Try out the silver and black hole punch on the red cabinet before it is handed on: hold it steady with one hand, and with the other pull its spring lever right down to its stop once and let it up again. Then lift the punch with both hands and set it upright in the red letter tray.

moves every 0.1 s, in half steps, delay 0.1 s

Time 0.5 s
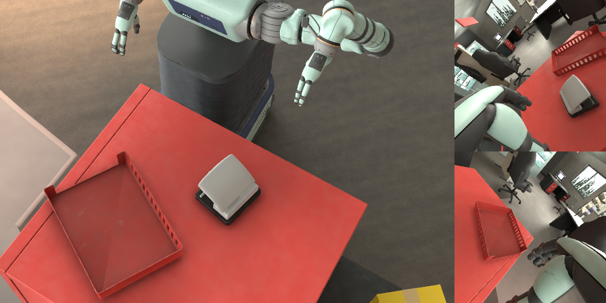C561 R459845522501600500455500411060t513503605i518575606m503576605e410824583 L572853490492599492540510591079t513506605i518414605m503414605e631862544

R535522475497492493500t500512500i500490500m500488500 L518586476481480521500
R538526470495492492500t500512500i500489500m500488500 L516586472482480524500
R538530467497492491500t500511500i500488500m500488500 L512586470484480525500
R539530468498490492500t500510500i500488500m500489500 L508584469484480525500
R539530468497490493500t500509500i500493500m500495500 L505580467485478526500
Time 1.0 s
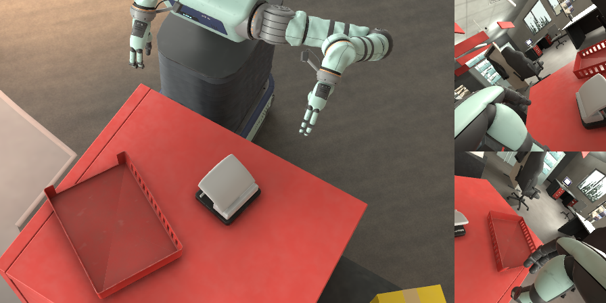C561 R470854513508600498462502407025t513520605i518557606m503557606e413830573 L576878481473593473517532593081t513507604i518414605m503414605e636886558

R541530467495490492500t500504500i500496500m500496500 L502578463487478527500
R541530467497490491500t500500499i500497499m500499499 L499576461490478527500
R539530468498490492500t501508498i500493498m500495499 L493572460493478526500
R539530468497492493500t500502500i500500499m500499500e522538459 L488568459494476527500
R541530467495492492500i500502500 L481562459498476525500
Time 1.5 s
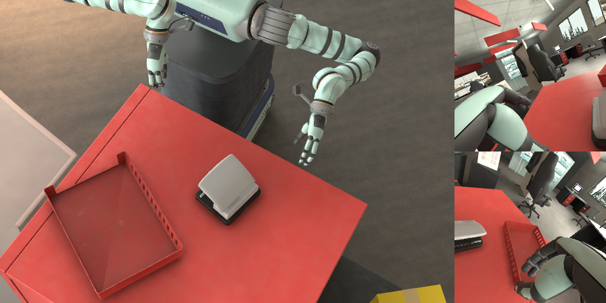C561 R482863503515599497471502404011t513527604i518550604m503552605e418838562 L574899469458580458487541590081t513507604i518414605m503414605e631907561

R542530468497490491500i500503501 L476556460503474525500
R539530468497490491500 L468548465506474523500e463558454
R539530468495490492500 L462540471510474521500
R539530468495490492500 L457532482517474518500
R539530468498492492500 L453522491520474513500
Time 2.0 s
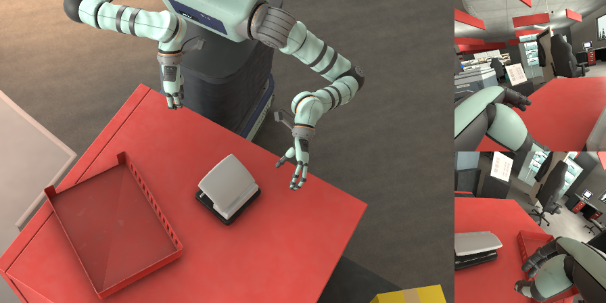C561 R494872493523597497480501402015t513526605i518553605m503553605e425848554 L564913459452574453458527586081t513507604i518414605m503414605e622921548

R539528468498492492500 L450512504522476510500
R538528470495492492500 L451504516527476506500
R533524474495492492500 L453498525528478501500
R527518480497494493500 L457496529526480500500
R521512485498496496500 L467494529523484498500
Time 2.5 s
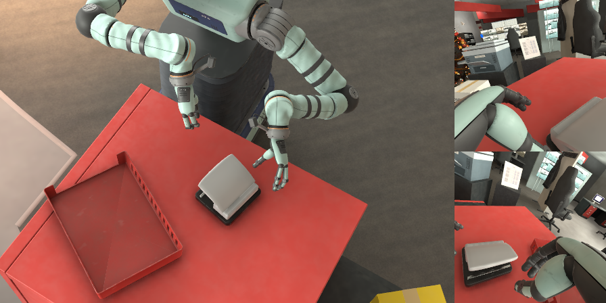C561 R504880484530595497488501401015t513526605i518553605m503553605e432856548 L550916464458582462438505578081t513507604i518414605m503414605e615915527

R513508491497496498500 L480492523516490498500
R507504497 L490492515508494498500
hold
hold
hold
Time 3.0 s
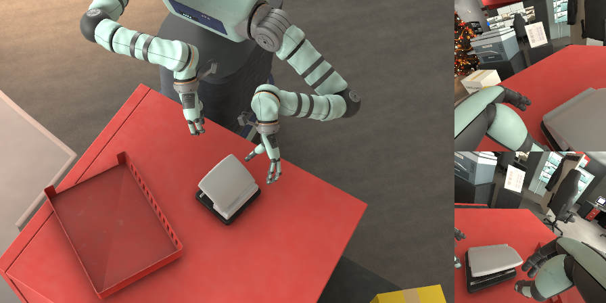C561 R506882482531595496489500401015t513526605i518553605m503553605e434857547 L548915467461585466434500575081t513507604i518414605m503414605e614907521

hold
hold
R498492506 L500494504
L498492506
L500494504
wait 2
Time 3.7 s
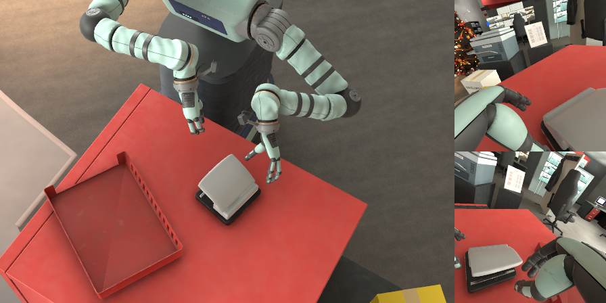C561 R506881483531595496489500401015t513526605i518553605m503553605e433857548 L548915467461586466434500575081t513507604i518414605m503414605e615907521

L497506501497500505500t500497500i500501500m500502500
L497516498491500511500t500495500i500504500m500505500e488560523
L495526492485500516500i500504500e484580540
L493534488484500518500t500495501i500503501m500502500e486574548
L487530487487500513500t500484501i500510501m500505500
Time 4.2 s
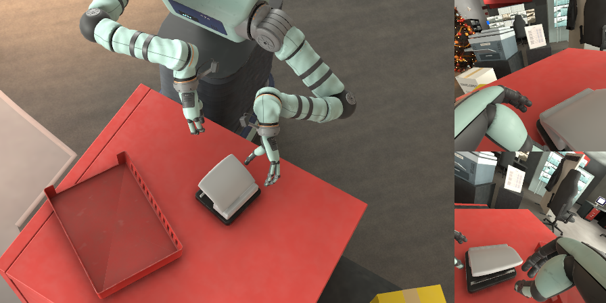C561 R506881483531595496489500401015t513526605i518553605m503553605e433857548 L547920465453579460434499575072t513503604i518418605m504418605e612921529

L483520486t500501500i500501500m500501500
L483512489496500502500t500504499i500499499
L487508491t500508499
hold
Lt500501500
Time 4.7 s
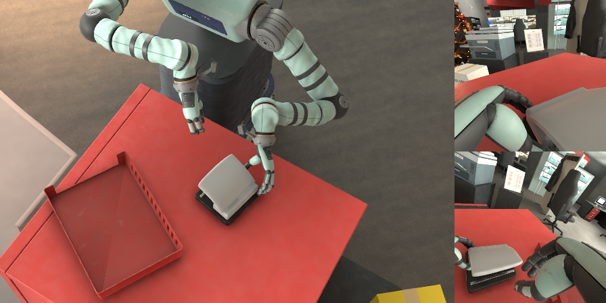C561 R506881483531595496489500401015t513526605i518553605m503553605e433857548 L543925461450574456434500575069t512502605i518420605m504420605e609925530

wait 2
Lt500498500i500503500m500503500
Lt500495500i500505500m500505500
Li500505500m500505500
Lt500496500i500505500m500505500
Lt500496500i500505500m500505500
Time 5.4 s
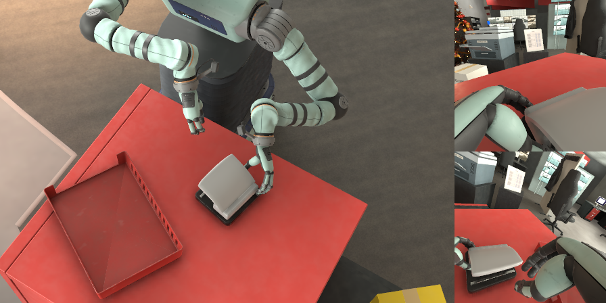C561 R506881483531595496489500401015t513526605i518553605m503553605e433857548 L543925461450574456434500575061t513498605i518425605m504424605e610925530

Lt500496500i500505500m500505500
Lt500496500i500500499m500505500
Lt500494500i500504500m500502500
Lt501478498i500514499m500507499
Lt502464493i499524497m500512498
Lt503459489i499527495m500514497
Lt503459488i499528494m500516496
Lt503459488
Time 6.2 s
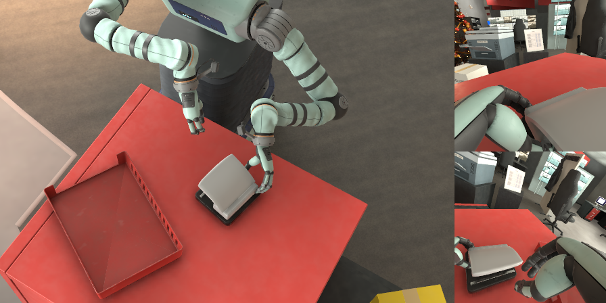C561 R506881483531595496489500401015t513526605i518553605m503553605e433857548 L543925461450574456434500575051t513493605i518429605m503430605e609925530

Li500528494
hold
L499496502
R498500503 L496496502500504500500
R498502503 L494496501500508500500
R499506502 L488496500500516500500
R499510502 L483496501500522500500
R498514503 L478496500500530500500
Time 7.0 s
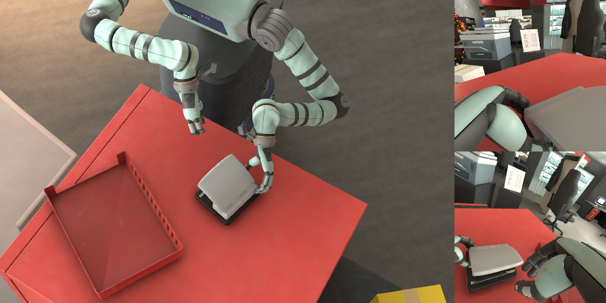C561 R506883483531595496489500401015t513526605i518553605m503553605e433858547 L542925461447574460440500580051t514493605i517429605m503430605e611923530

R497518505 L475496498502536501500
R498522503e499526494 L474496500502536501500
R499526502 L474496500502538501500
R500528504 L471496500502540501500t500459488i500529494m501515497
R500526504 L469496499501538503500
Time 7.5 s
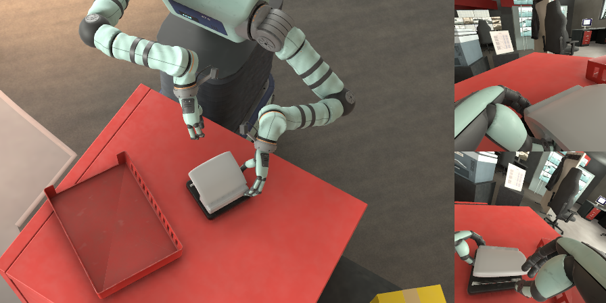C561 R506890483531595496489500401015t513526605i518553605m503553605e432863547 L536925460437575478467500595051t515493605i517429605m503430605e615919530

R498526503 L467496500501538503500
R498526503 L466496502502538501500
R498524503 L466496502502538501500
R498520503 L466496502502538501500t499459488
R498514503 L468496501500532500500
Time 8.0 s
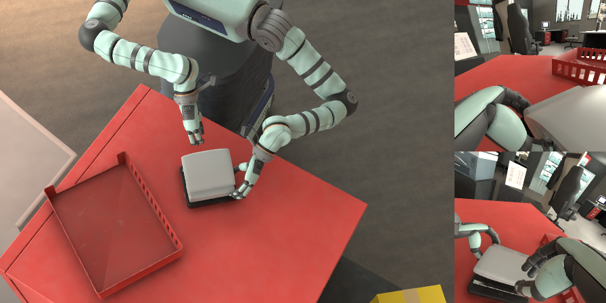C561 R506898483531595496489500401015t513526605i518553605m503553605e431868546 L527925460433575500500500600051t514493605i517429605m503430605e614914525

R499510502 L473496502500526500500
R499508502 L480496501502520501500
R498504503 L486496503502514501500
L492496505500508500500
L494496506
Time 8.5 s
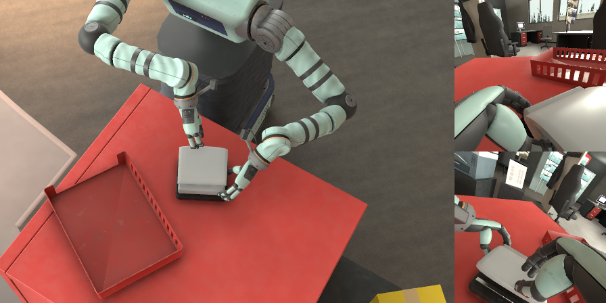C561 R506901483531595496489500401015t513526605i518553605m503553605e430869546 L523925460434574512518500598051t512493605i517429605m503429605e612912522

hold
hold
hold
R500494504e502510497 L500494504
Re503514492 L500492504e503502492
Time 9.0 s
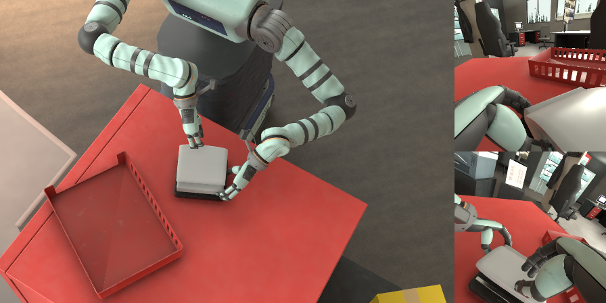C561 R506901483531595496489500401015t513526605i518553605m503553605e431870546 L522925460434574513518500598051t512492605i517429605m503429605e612912522

R501494503e500518488 Le504506486
Re498518484 L500492504e506512483
Re496520483 Le505516482
R500494504e498522484 L500494504e505516482
R500494504500500500500e500520486 Le503516485
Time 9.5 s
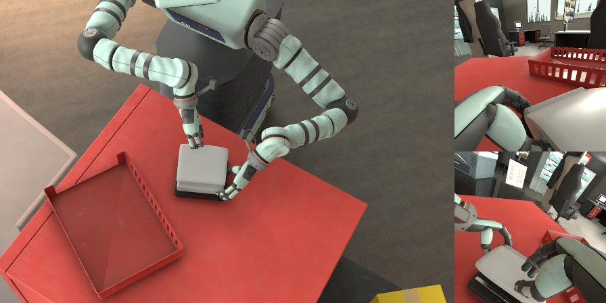C561 R506901483531595496489500401015t513526605i518553605m503553605e430874542 L522925460435575513518499598051t511492605i517429605m503429605e614915518

R501496503e500518488 L500496504e500516486
R501498503e501514491 L499498502e499512490
L501498503
hold
hold
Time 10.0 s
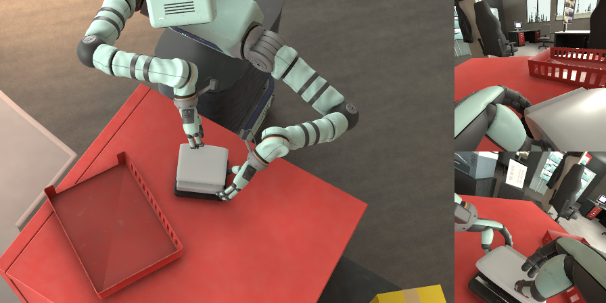C561 R506901483531595496489500401015t513526605i518553605m503553605e429876541 L522925460434574513519499598051t511492605i517429605m503429605e615917516

hold
hold
R499514502
R500530504
R500538507
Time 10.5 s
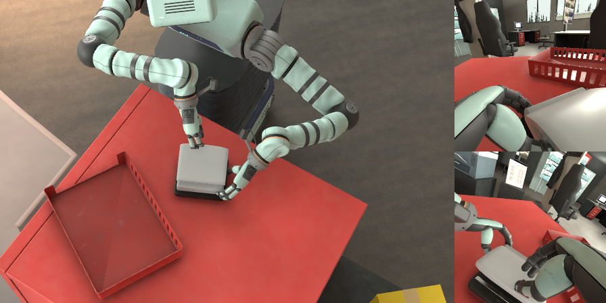C561 R506903483531595497489500401015t513526605i518553605m503553605e429878540 L522925460434574513519499598051t511492605i517429605m503429605e615917516

R501538510
R500534514
R500532519
R501534520
R502534523
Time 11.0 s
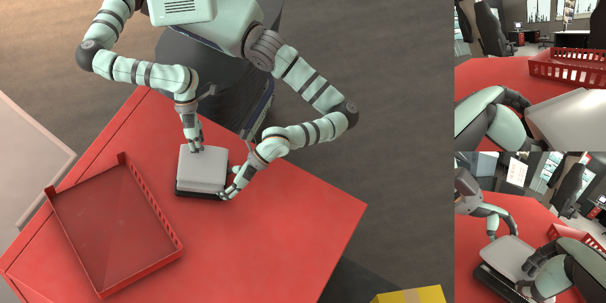C561 R506912486531595495489499401015t513526605i518553605m504554604e427883540 L522925460434574513519499598051t511492605i517429605m503429605e615917516

R502530523 Lt503460488m501516496
R501528520m499496501
R503524514m499494501
R502520508m499493502
Rm499492502
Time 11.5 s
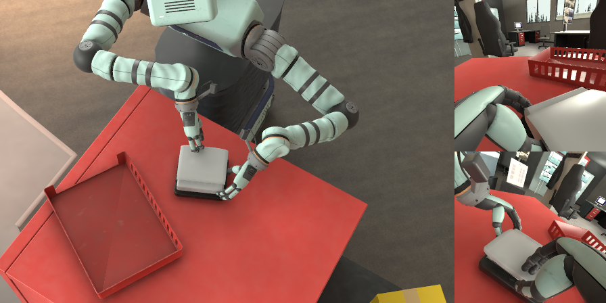C561 R506915488530595494489497401017t513525605i518553605m504557605e426884541 L522925460434574513519500598051t512492605i518429605m504429605e615917516

hold
Rt500496500i500504500m498496502
R501512503t500491500i500509500m498503502
R500504496t500486500i500514500m497511502
R499490487t500483500i500517500m497515503e508508495
R497480479t500482500i500518500m497526503
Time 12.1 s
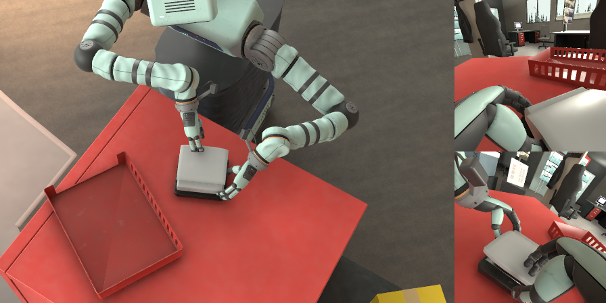C561 R506912487530595495490498401036t513512605i518567606m503555603e427883540 L522925460434574513519500598051t512492605i518429605m504429605e615917516

R493476474t500485500i500514500m497536502
R493474474m497537500
R479478474502500494500m499523497
R459476476499500490500m502498500
R437484476497500486500m503489501 L498496503
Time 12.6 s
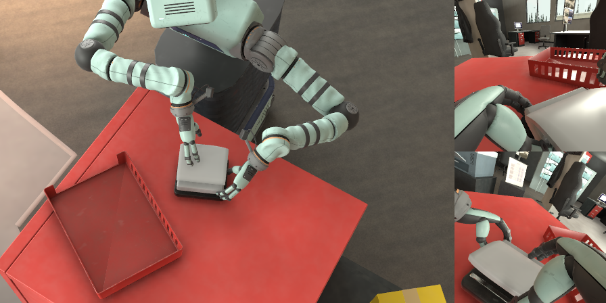C561 R501906479534594497490500401077t513497605i518581606m501593604e425882541 L522925460434574513519499598051t512493605i518429605m504429605e615917516

R426494474498500482500m502488501
R429504471498500482500
R437514469498498482500
R455530466499494480500e482564510
R472544465499492480500e498570503
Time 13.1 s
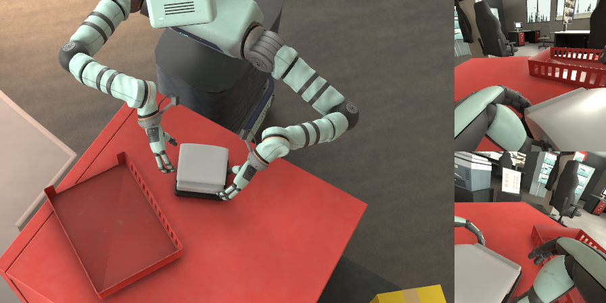C561 R484909470550586496492500400071t513497605i518581606m503581605e413894545 L522925460434574513519499598051t512493605i517429605m504429605e615917516

R486550467499494483500e507564500
R496550473499496487500
R513540484498496492500
R527532496 Lt504459488
R531524501
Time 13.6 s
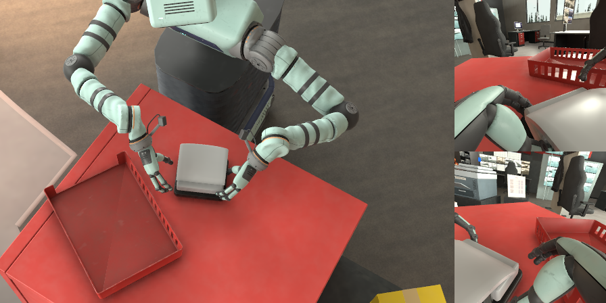C561 R486921463559581498497500400071t513497605i518581606m503581605e416906545 L522925460434574513519499598051t512493605i518429605m504429605e615917516

R531518503
R522510502
R515506503
hold
hold
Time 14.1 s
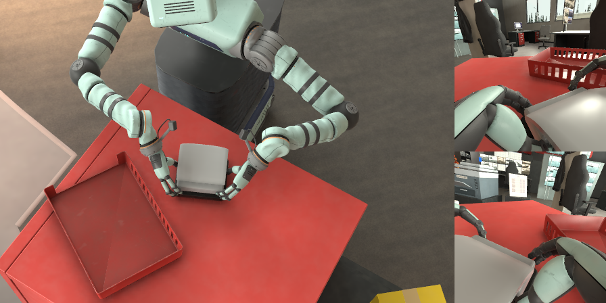C561 R491925463559581498497500400071t513497605i518581606m503581605e420908544 L522925460434574513519500598051t512493605i518429605m504429605e615917516

hold
Rt500504500i500496500m501495500
hold
Ri500496500m500495501
R501498503t500498500i500496500m500495500
Ri500496500m500495500
Ri500496500m500495500
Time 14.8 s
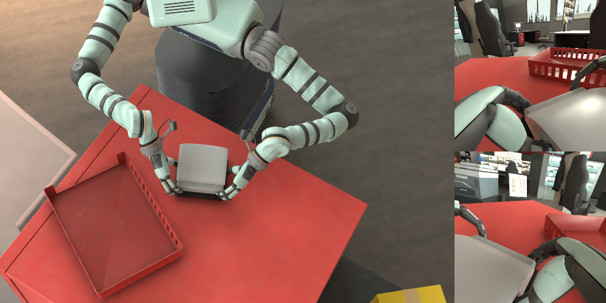C561 R491925463559581498497500400064t512498605i518575606m503574605e420908544 L522925460434574513519500598051t512493605i518429605m504429605e615917516

Ri500496500m500495500
Ri500496500m500500499
Rt501499500i500496500m500501500
Rt501514501i500492499m500495499
Rt502531499i500482497m500489498
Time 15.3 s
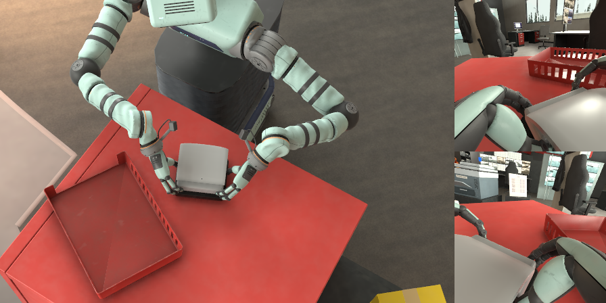C561 R491925463559581498496500400060t512498605i518570605m503571605e420908544 L522925460434574513519500598051t512493605i518429605m504429605e615917516

Rt503544494i499474495m500485497
Ri499476495
Rt504539492i499474494m500485497
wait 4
R500488504 L501488503
R498478503 L501478503t505459488m499516497
R498460503 L498460503
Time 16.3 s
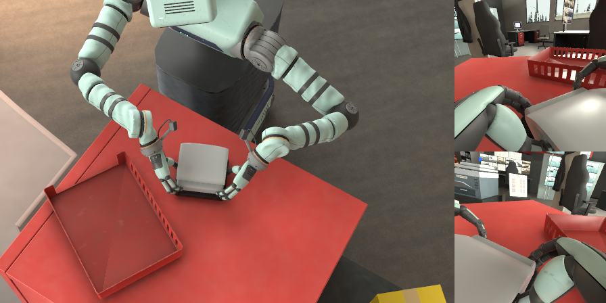C561 R491924463559581498497500400051t511505605i517569605m503568605e420907543 L522925460434574513519499598051t511493605i518429605m504429605e615916516

R495444504 L498444503
R491428503500502500500 L494432501500502500500
R487424501 L489424498500504500500
R479428499501504498500e505468496 L483426494
R473438497501506498500 L475438491500504500500e478444471
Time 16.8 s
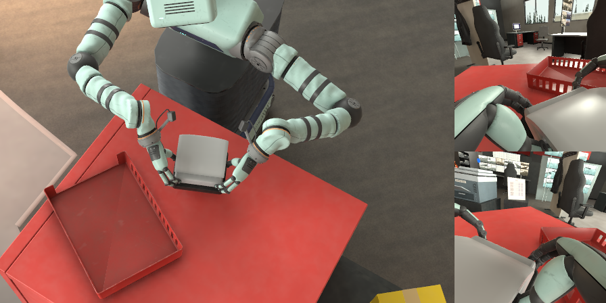C561 R489908463559581497495500400051t510505605i517568605m503568605e419896543 L520909459435574514521500598051t512493605i518429605m503429605e613902511

R463458495500506500500 L464458486500508500500e471450467
R457476493500508500500 L457476482500508500500
R452492490500510500500 L453490477500508500500
R447492490500510500500 L450490477499510502500
R442496491500510500500 L443494478499510502500
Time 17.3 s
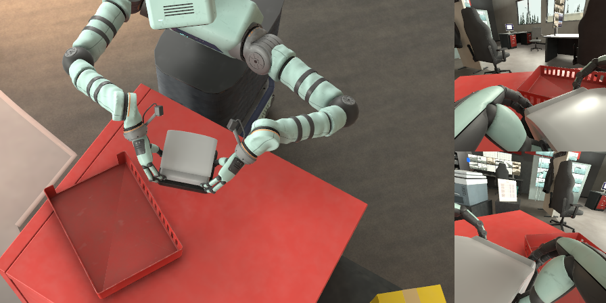C561 R478902459559581492487500401051t511505605i517568605m503568605e415894544 L508902453436574519528499596051t512493605i518429605m503429605e604894501

R435496489500512500500 L435496475500512500500
R428496487500514500500 L427498469498514499500
R422496485500516500500 L419498467497514501500
R419496486500516500500 L415496466499514502500
R420496487500516500500 L416496467500514500500
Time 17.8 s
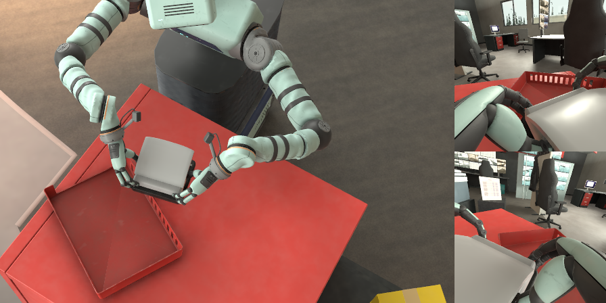C561 R459902454557581485475500403051t511505605i517568605m503568605e409893548 L488902445439574527540500591051t512493605i518429605m503430605e580903487

R422498485502516501500 L416498467500514500500
R422498485502516501500 L416498467500514500500
R423496486500516500500 L416498467497514501500
R425496487500514500500 L420496470497514501500
R431496489500514500500 L425496473500512500500
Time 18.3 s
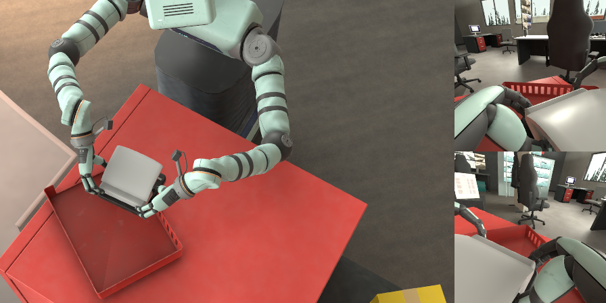C561 R438903449554581477461500408051t511505605i517569605m503568605e406892550 L465903435444574536554500584051t512493605i518429605m503430605e552902481

R439496491500512500500 L434498477500510500500
R456496495500510500500 L451496483497508501500
R472494499 L469496492497504501500
L488496500
R497494505500502500500
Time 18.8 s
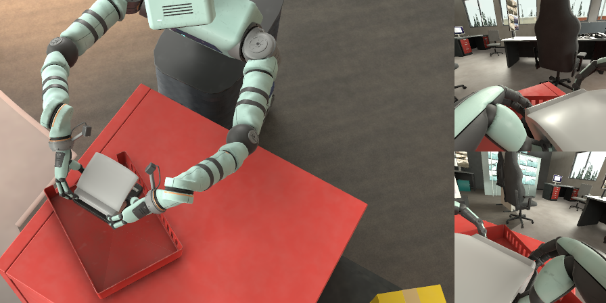C561 R425903445552581472453500412051t511505605i517569605m503568605e406891550 L451903429447574541561500580051t512493605i518429605m503430605e534896483

R501494506
hold
R500496507 L501498506
R501508506 L501510506
R501524506 L504526505
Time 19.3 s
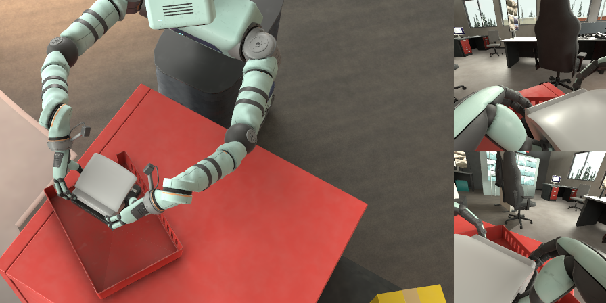C561 R425904445552581472453500412051t511505605i517569605m503568605e405892550 L451904429446574540560500580051t512493605i518429605m503430605e535897483

R501542506 L504544505
R501554506 L502556504
R501554506e508542498 L502556504
R501546506 L503548507
R503536507 L503536507
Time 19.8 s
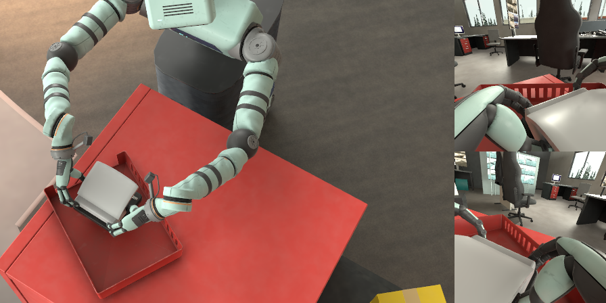C561 R425918445552581472452500412051t511505605i517569605m503568605e405901551 L451918429446574540560500580051t512493605i518429605m503430605e537906484

R503526507 L504528505
R501516506 L504518505
R501508506 L504510505
R500502507
L501498506
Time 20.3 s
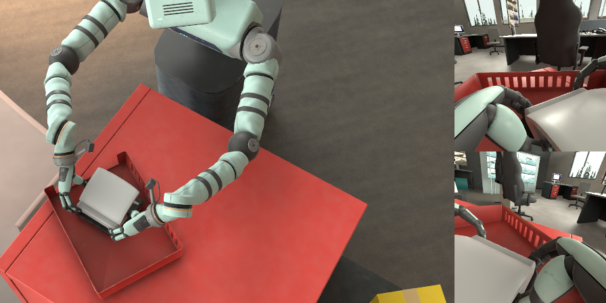C561 R425924445552581472453500412051t511505605i517569605m503568605e405904552 L451924429446574540560500580051t513493605i518429605m503430605e537909484

hold
hold
R501500503t502530495i500480496m501488497 L503500502t504468493i499521496m501512497
R500500504t501510500i500493499m500496499 L504500500t501489500i500507500m500504500
R497500505t500499500i500501500m500501500 Lt499500500i500499500m500499500
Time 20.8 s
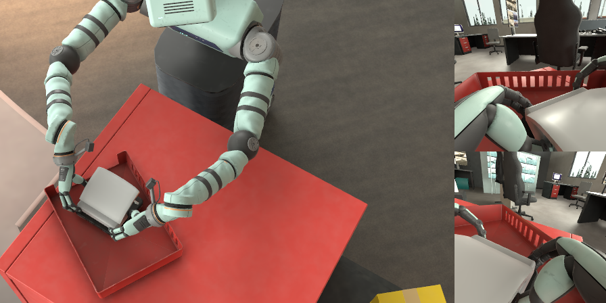C561 R425924446552581472453500412052t512504605i518569605m504568605e405904552 L452925429446574541561500580052t514494605i518429605m504430605e537909484

Ri499501500m499501500 L504498500t499501500i500498500m499498500
R497498505t499499500i499502500m499502500 L506498499t499500500i499498500m499498500
R497496505t499499500i500502500m499503500 L506496499t499501500i500498500m499497500
R494490506t499499500i500503500m500504500 L508490498t499504499i500495500m499493500
R490478508i500502500 L512482496t499507499i500492500m499488500
